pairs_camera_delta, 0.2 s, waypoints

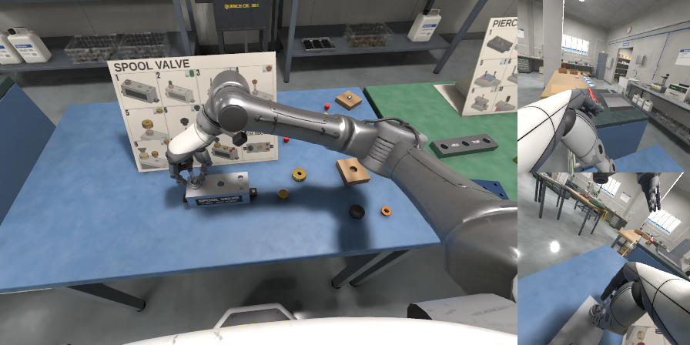R -163 15 586, -5 66 75, -95 21 -25, 15, tips 15 29 134, 16 73 135, 7 48 75, -11 44 68. L -546 -44 336, -14 -21 97, 98 8 16, 104, tips 9 10 133, 25 -112 135, 6 -113 135, -11 -113 131. Base. Head -6 54. Camera 578, 0 -59 -81

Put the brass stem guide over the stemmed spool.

R: position x=-1 y=+1 z=-1 grip=-1 thumb thumb_x=+0 thumb_y=+0 thumb_z=+0 index index_x=+0 index_y=+0 index_z=+0 middle middle_x=+0 middle_y=+0 middle_z=+3 ring ring_x=+0 ring_y=-1 ring_z=+3 | L: rotation rx=+0.0 ry=-0.1 rz=+0.0 | base forward=+0 left=+0 turn_left=+0.0 | head pan=+0.2 tilt=+0.0
